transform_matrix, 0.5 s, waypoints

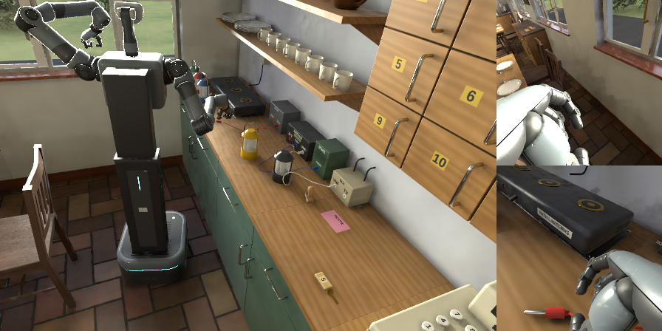R 341 -453 945, 25 30 -92, 65 -76 -7, 12, tips 17 26 107, 26 66 109, 6 44 75, -13 40 67. L 401 282 1344, 41 -5 -91, 4 -100 7, 13, tips 17 -26 107, 26 -67 109, 6 -44 75, -13 -40 67. Base. Camera -1557 -361 1892, 81 -12 -57, -10 -99 7
right matrix: 0.717 0.650 0.253 0.341 0.579 -0.757 0.303 -0.453 0.388 -0.071 -0.919 0.945; gripper: 0.012; thumb: 0.017 0.026 0.107; index: 0.026 0.066 0.109; middle: 0.006 0.044 0.075; ring: -0.013 0.040 0.067
left matrix: 0.912 0.035 0.409 0.401 0.059 -0.997 -0.046 0.282 0.406 0.067 -0.912 1.344; gripper: 0.013; thumb: 0.017 -0.026 0.107; index: 0.026 -0.067 0.109; middle: 0.006 -0.044 0.075; ring: -0.013 -0.040 0.067
base: 0.000 0.000 0.000

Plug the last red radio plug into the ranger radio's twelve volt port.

right matrix: 0.714 0.650 0.259 0.357 0.580 -0.757 0.299 -0.438 0.391 -0.063 -0.918 0.901; gripper: 0.013; thumb: 0.016 0.026 0.108; index: 0.026 0.067 0.109; ring: -0.013 0.040 0.066
left thumb: 0.017 -0.025 0.108; index: 0.025 -0.067 0.109; middle: 0.006 -0.044 0.076; ring: -0.013 -0.041 0.067
